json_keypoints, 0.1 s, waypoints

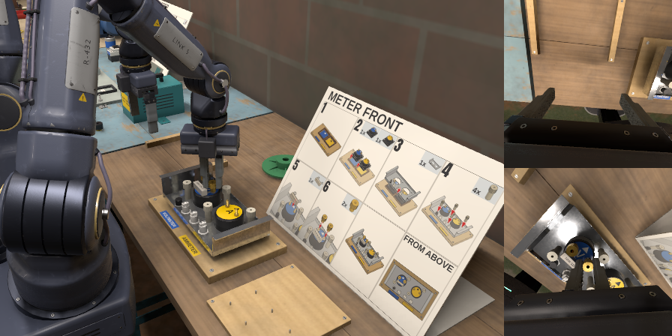R 387 -11 89, 0 0 -100, 80 -60 0, 16. L 335 238 151, 1 0 -100, 1 -100 0, 110. Base. Camera 15 -777 595, 45 74 -49, 85 -52 0
{"right": {"points": [386.7, -10.4, 209.4, 372.3, -0.2, 89.3, 400.9, -21.6, 89.4]}, "left": {"points": [334.8, 237.3, 271.4, 336.0, 172.5, 151.3, 334.8, 302.5, 151.6]}, "base": [0.0, 0.0, 0.000]}

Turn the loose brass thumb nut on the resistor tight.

{"right": {"points": [386.0, -9.1, 208.8, 385.1, 0.5, 88.7, 385.8, -19.5, 88.8]}, "left": {"points": [335.9, 238.0, 271.2, 335.3, 172.9, 151.3, 335.2, 302.9, 151.2]}, "base": [0.3, 0.2, -0.001]}
